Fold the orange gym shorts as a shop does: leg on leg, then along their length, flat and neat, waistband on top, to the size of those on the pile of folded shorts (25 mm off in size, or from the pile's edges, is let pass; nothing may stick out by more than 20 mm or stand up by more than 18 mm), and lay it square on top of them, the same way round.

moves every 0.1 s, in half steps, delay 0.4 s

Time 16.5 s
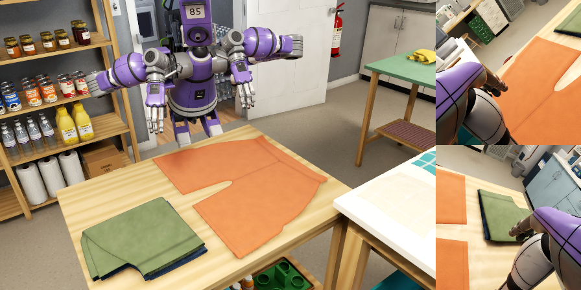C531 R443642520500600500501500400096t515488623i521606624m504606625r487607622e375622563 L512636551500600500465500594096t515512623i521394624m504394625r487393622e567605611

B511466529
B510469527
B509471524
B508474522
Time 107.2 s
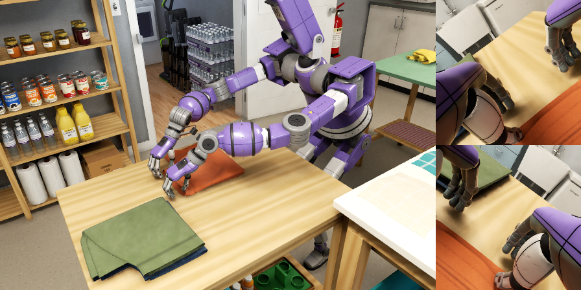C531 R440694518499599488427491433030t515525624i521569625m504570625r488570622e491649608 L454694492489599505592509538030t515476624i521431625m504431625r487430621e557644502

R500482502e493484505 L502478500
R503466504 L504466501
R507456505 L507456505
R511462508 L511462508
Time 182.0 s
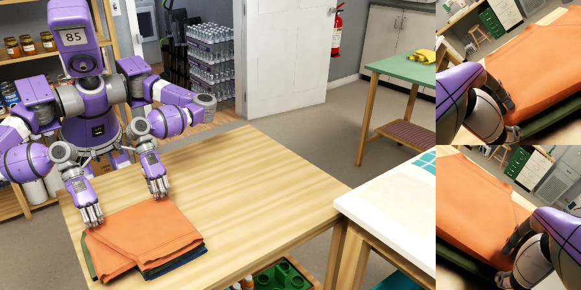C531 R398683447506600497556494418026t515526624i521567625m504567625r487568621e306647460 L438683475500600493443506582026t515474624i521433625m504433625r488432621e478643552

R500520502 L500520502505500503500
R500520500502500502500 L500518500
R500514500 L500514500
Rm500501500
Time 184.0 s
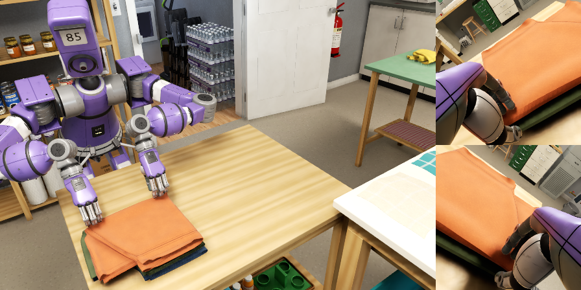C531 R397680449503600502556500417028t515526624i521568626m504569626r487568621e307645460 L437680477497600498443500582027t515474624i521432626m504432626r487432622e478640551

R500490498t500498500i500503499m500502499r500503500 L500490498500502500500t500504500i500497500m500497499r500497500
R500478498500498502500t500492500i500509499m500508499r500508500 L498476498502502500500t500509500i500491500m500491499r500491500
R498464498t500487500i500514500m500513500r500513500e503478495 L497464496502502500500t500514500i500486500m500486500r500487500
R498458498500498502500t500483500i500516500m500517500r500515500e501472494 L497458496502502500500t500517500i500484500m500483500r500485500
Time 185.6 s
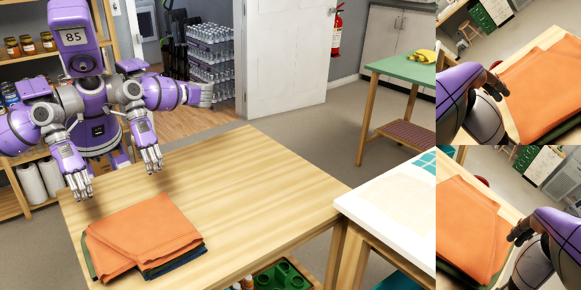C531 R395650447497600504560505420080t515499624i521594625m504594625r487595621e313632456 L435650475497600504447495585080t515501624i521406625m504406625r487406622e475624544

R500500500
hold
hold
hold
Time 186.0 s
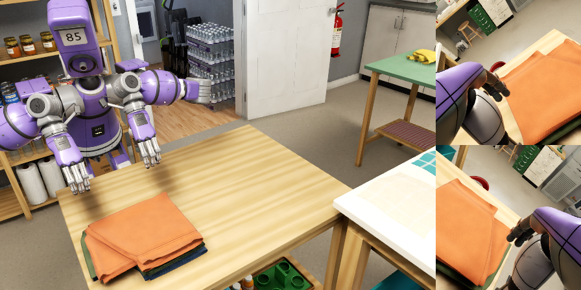C531 R395646447497600504561505421080t515499624i521594625m504594625r487595621e314630456 L435646474497600504448495585080t515501624i521406625m504406625r487406622e475621544

hold
hold
hold
hold
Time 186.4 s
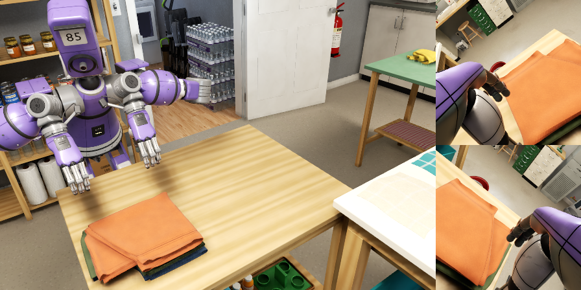C531 R395646447497600504560505420080t515499624i521594625m504594625r487595621e313630456 L435646474497600504448495585080t515501624i521406625m504406625r487406622e475621544

hold
hold
hold
hold
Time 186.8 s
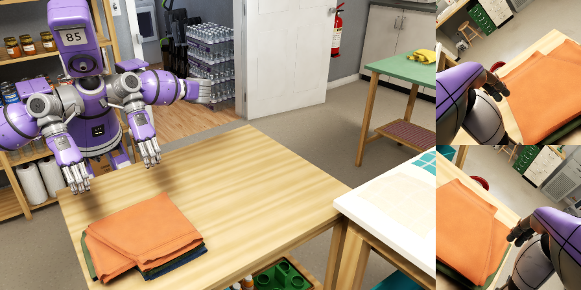C531 R395646447497600504560505420080t515499624i521594625m504594625r487595621e313630456 L435646474497600504448495585080t515501624i521406625m504406625r487406622e475621544

done
